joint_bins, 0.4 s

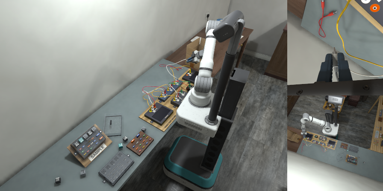R joints 76 41 111 -100 -46 0, 349 -489 187, 74 -3 -67, -39 79 -47, 9. Torso joints 599. Base. Camera -178 1125 1279, 40 -61 -68, -85 -52 -4

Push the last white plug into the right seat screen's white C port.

143 137 136 137 124 157 0 128 128 128 128
